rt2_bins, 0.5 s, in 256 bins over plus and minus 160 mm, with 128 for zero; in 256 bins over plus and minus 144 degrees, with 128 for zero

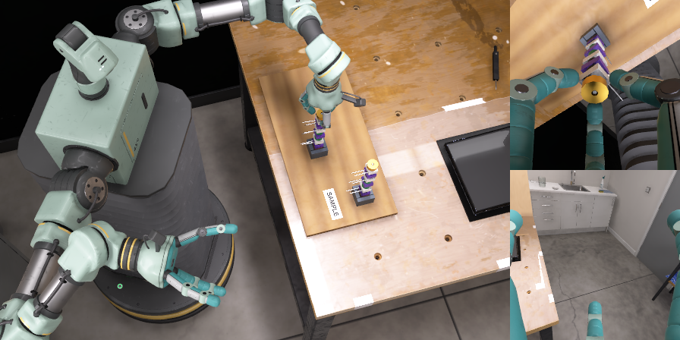R 420 -372 563, 100 3 -7, 0 -94 -35, 142, tips 0 -82 147, 71 41 147, -71 41 147. L 521 179 230, 0 0 -100, 34 -94 0, 36, tips 0 25 146, 23 -13 147, -22 -13 146. Camera 583 -677 1749, -12 40 -91, 97 23 -2

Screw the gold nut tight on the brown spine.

0 128 128 128 128 128 128 0 128 128 128 128 128 128 128 128 128 128 128 128 128 128 184 190 128 129 128 128 128 128 128 128 129
